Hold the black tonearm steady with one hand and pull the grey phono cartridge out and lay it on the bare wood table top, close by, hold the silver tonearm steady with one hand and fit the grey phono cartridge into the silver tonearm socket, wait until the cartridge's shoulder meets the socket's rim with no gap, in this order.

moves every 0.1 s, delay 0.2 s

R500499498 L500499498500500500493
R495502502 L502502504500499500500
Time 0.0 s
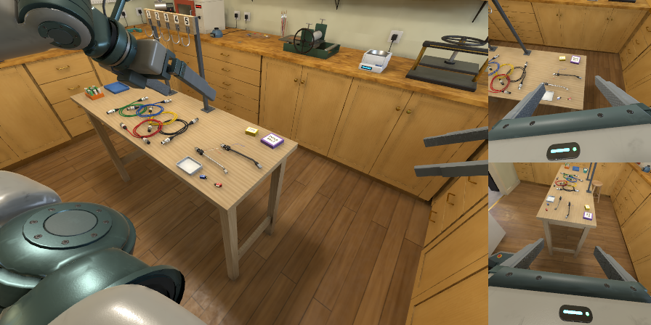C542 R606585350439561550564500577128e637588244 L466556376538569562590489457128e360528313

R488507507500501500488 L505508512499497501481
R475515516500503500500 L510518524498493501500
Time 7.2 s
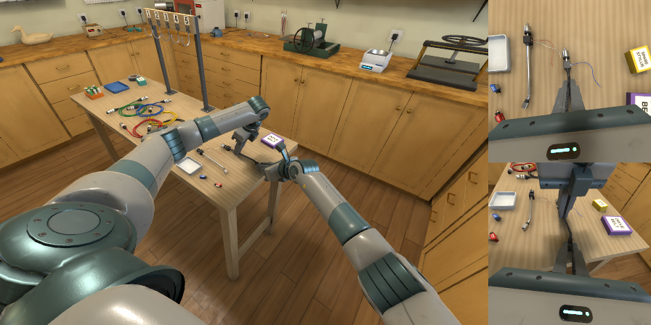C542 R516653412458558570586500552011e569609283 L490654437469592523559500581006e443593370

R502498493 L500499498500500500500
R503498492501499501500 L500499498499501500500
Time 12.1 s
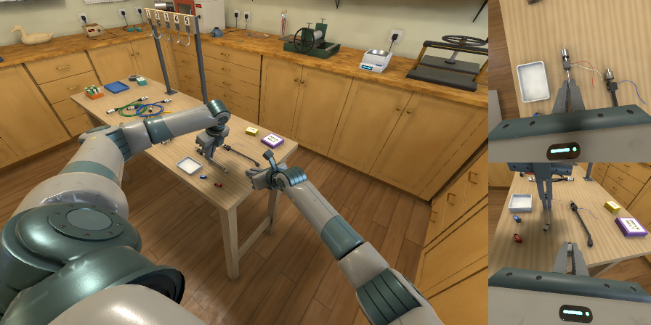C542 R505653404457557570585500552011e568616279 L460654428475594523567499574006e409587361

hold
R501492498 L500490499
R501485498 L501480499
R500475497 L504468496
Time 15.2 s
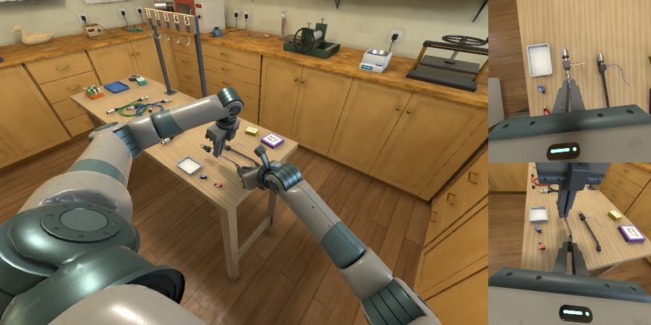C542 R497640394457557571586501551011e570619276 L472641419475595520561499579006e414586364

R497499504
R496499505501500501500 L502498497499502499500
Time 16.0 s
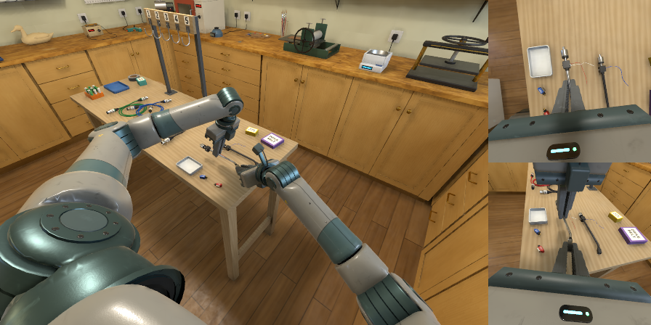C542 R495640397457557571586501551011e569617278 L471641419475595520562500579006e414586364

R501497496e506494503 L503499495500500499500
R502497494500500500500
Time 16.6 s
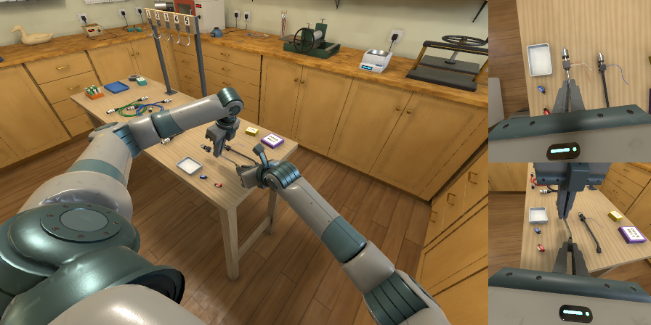C542 R496640395458557570586501551011e572616278 L472641418475595519561500579006e414586364

hold
hold
R500498499
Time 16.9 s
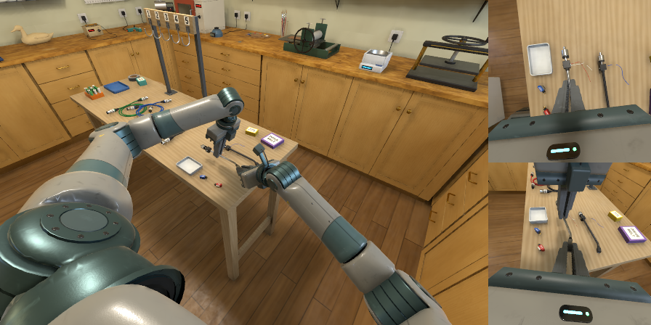C542 R496640395458557570586501551011e572616278 L472641418475595519561500579006e415586364

R499498499501500500517
R499498500
hold
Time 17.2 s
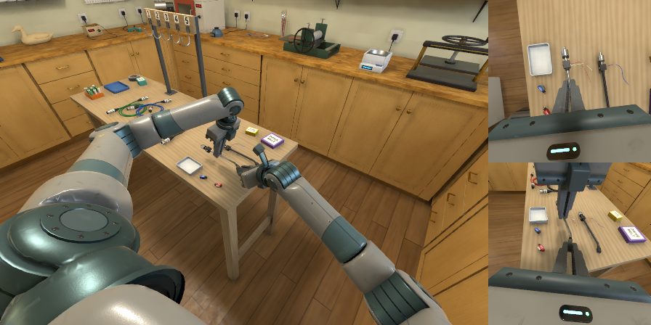C542 R496640395458557571586501551028e572616278 L472641418475595520561500579006e415586364

hold
hold
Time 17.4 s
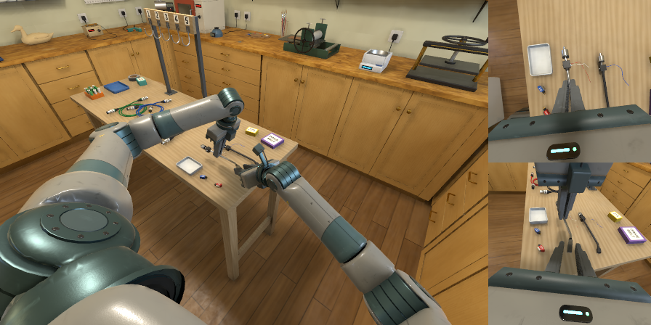C542 R496640396458557571586501551028e572616278 L472641418475595520561500579006e415586364

R500499498
R500498498 L500498499
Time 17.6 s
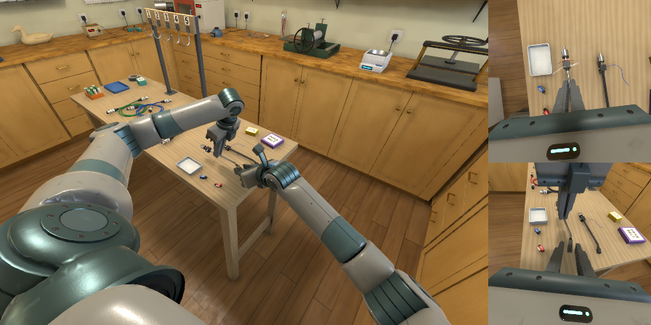C542 R496640396458556571586501551028e572616278 L472641418475595520561500579006e415586364

R501491496
R503482494500500500510
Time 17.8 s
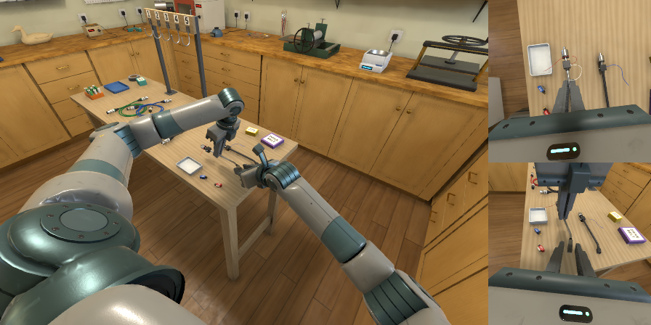C542 R496640396458556571586501551028e572616278 L472641418475595520561500579006e415586364

R507470488
R512463481500500500516 L499498499500501500500
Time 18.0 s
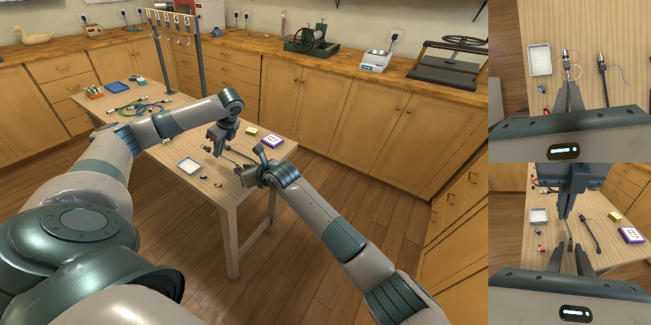C542 R496638395458556571586501551038e572616278 L472641418475595520561500579006e415586364

R515459474 L494498504500502500500
R518460470500500500506 L487499510501503500500
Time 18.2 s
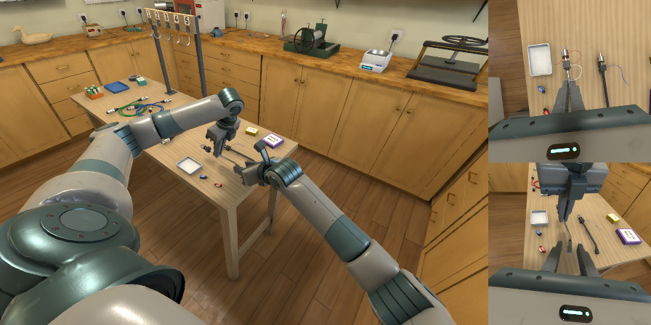C542 R497633393458557571586501551054e575615278 L472641419475595520561500579006e415586364

R516466472 L477501519501505500500
R512475478 L469505525501506499500
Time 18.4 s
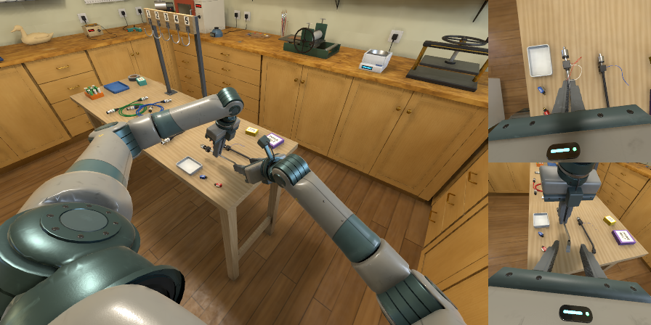C542 R500626389458556571586501551060e579614277 L470641420475595520562500578006e414585364

R507484486 L471515524501506499500
L478524518
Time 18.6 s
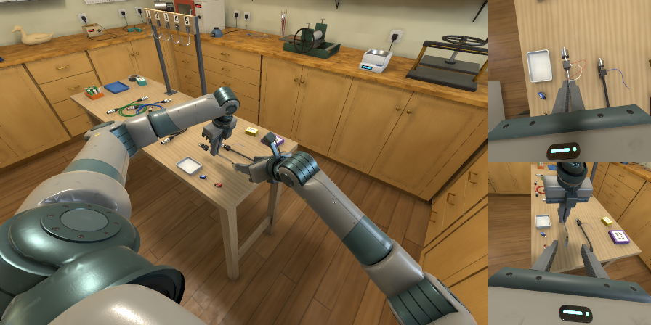C542 R502622385458556571586501551060e583613276 L466642424476595521565500576006e411584363

L488527510501503500500
L495525504
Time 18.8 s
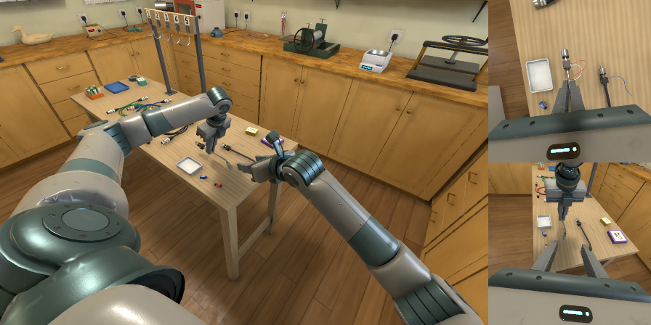C542 R503620383458557571586501551060e584613276 L462645427477595522567499574006e409584362

L498519500
L499514498
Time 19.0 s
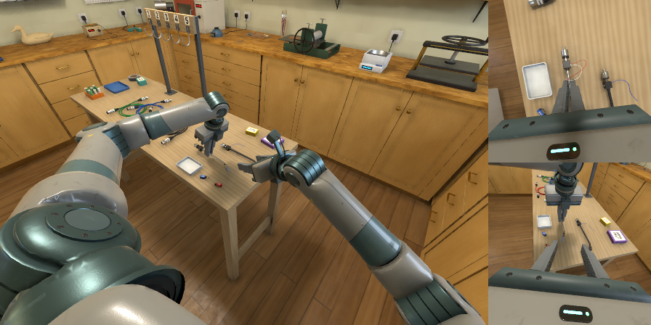C542 R503620383458557571586501551060e584613276 L461651429477595522568499574006e408585362

L500509498
L500504499500500500515
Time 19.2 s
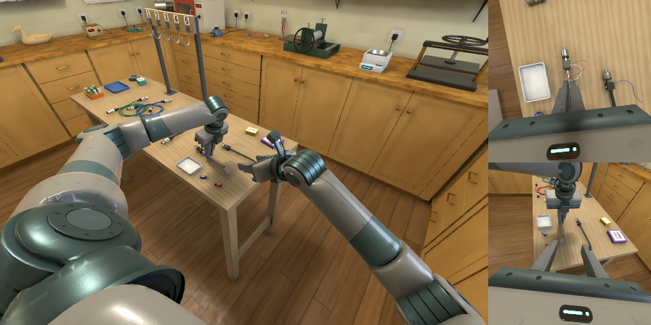C542 R503620383458557571586501551060e584613276 L460653429477595522568499574006e408586361

hold
hold
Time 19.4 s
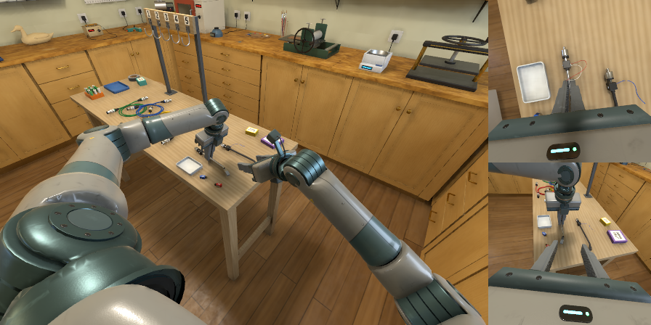C542 R503620383458557571586501551060e584613276 L460654429477595522568499574021e408587361

hold
hold
hold
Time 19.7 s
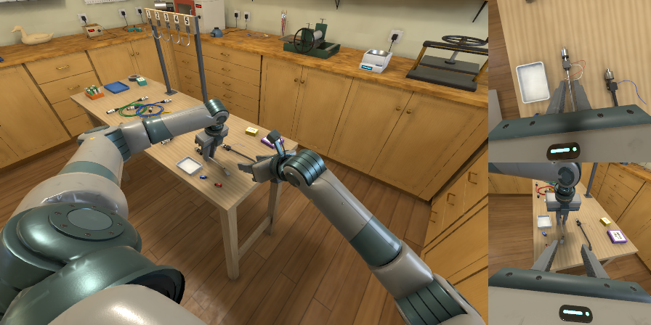C542 R503620383458557571586501551060e584613276 L460654429477595522568499574021e408587361

L501497499
L500491499
L500482499500500500514
L497468501
L494458504500500500532
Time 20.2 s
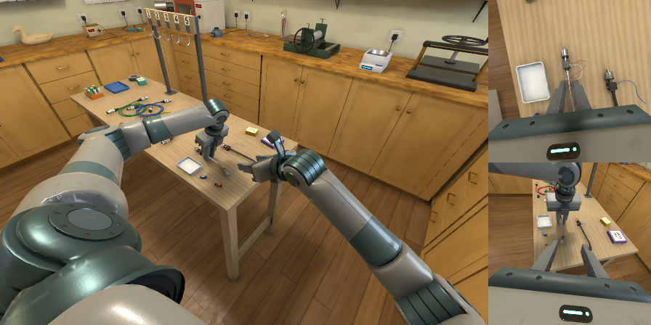C542 R503620383458557571586501551060e584613276 L460653429477595522568499574021e408586361

L490452507
L488452509500500500507
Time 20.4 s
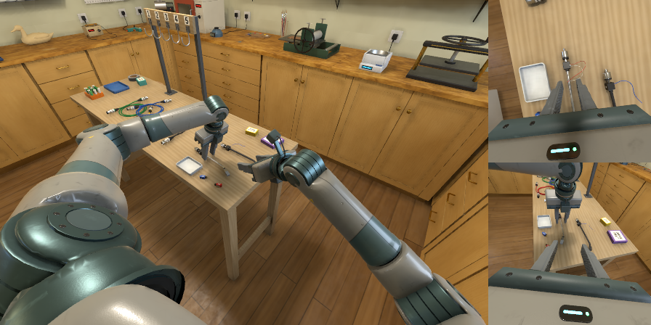C542 R503620383458557571586501551060e584613276 L460647429477595522568499573053e408584362

L489460508
L492469506
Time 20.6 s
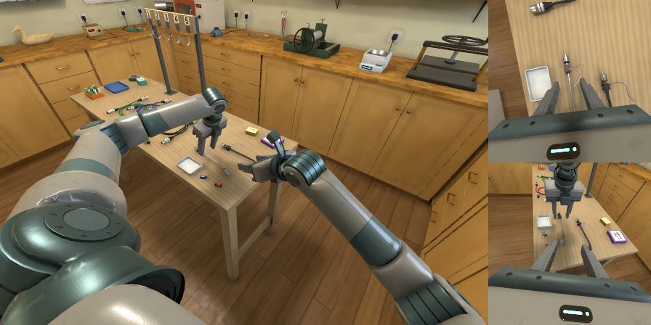C542 R503620383458557571586501551060e584613276 L458639431477595522568499573060e407581362

L495481503
hold
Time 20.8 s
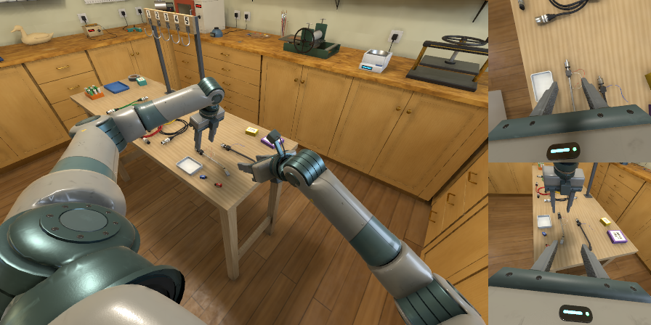C542 R503620383458557571586501551060e584613276 L457635432477595522568499573060e407579363

hold
hold
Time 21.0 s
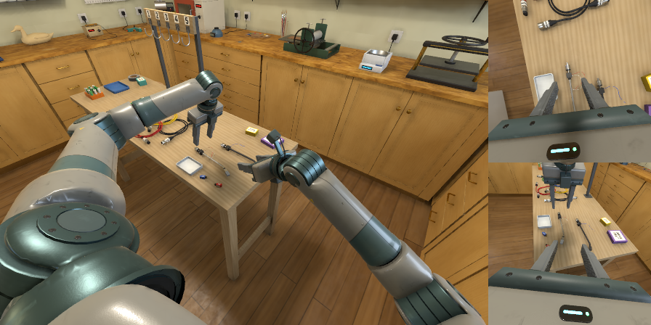C542 R503620383458557571586501551060e584613276 L456632433477595522568499573060e407578363

hold
L500498499
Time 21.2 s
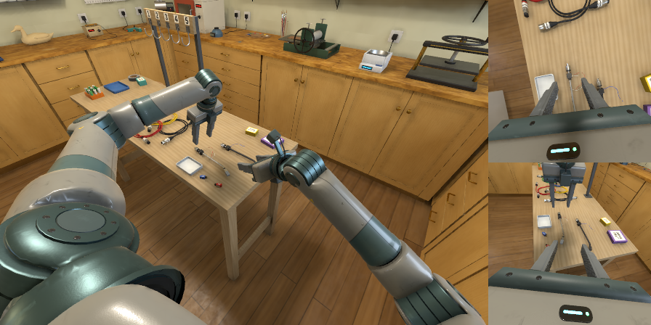C542 R503620383458557571586501551060e584613276 L456632433477595522568499573060e407578363

hold
hold
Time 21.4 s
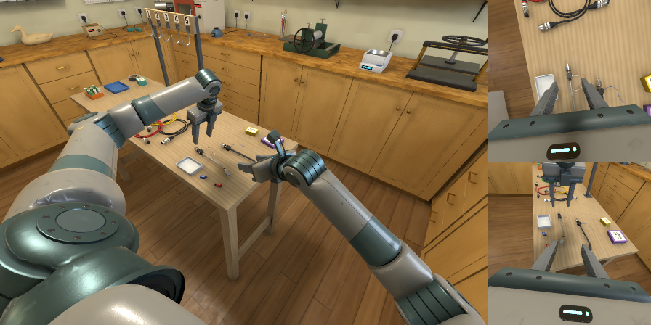C542 R503620383458557571586501551060e584613276 L456632433477595522568499573060e407578363

hold
hold
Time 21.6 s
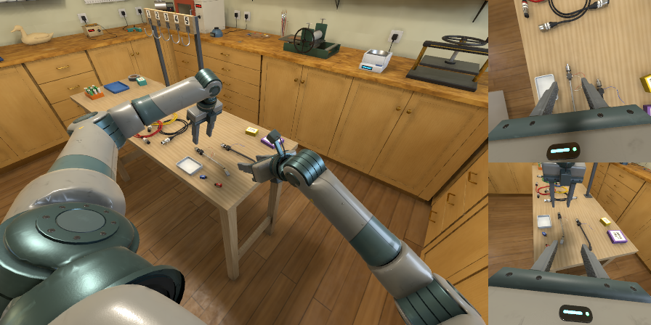C542 R503620383458557571586501551060e584613276 L456632433477595522568499573060e407578363

hold
hold
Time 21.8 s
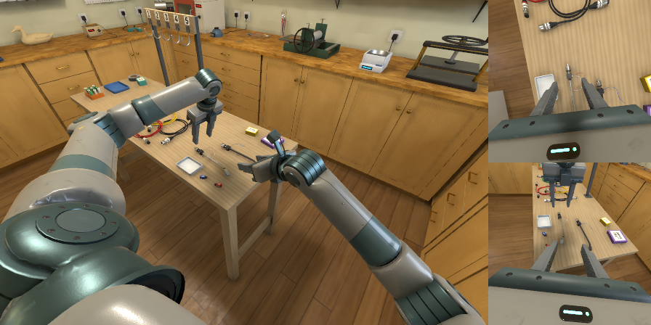C542 R503620383458557571586501551060e584613276 L456632433477595522568499573060e407578363

hold
hold
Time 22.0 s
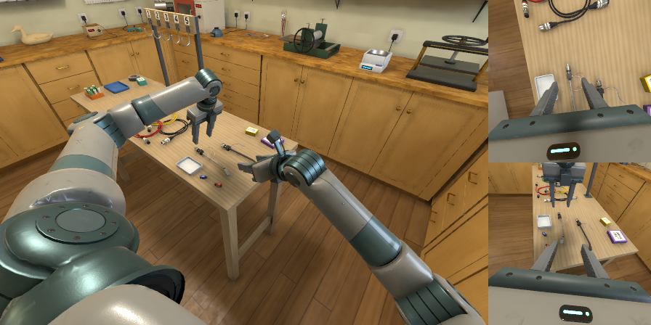C542 R503620383458557571586501551060e584613276 L456632433477595522568499573060e407578363

hold
hold
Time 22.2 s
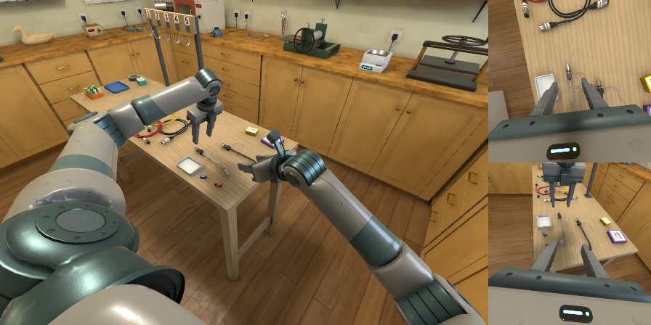C542 R503620383458557571586501551060e584613276 L456632433477595522568499573060e407578363

hold
hold
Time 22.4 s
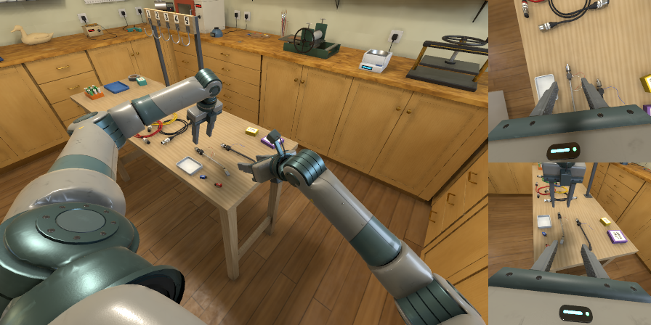C542 R503620383458557571586501551060e584613276 L456632433477595522568499573060e407578363

hold
hold
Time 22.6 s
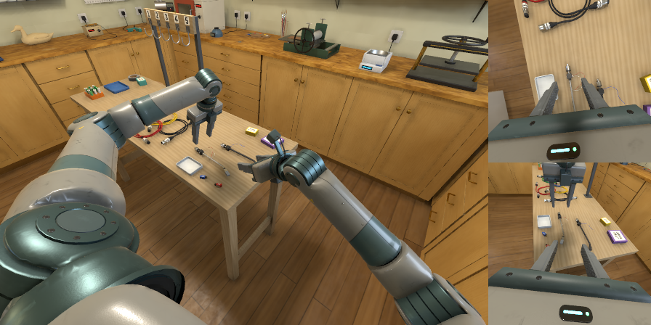C542 R503620383458557571586501551060e584613276 L456632433477595522568499573060e407578363

done
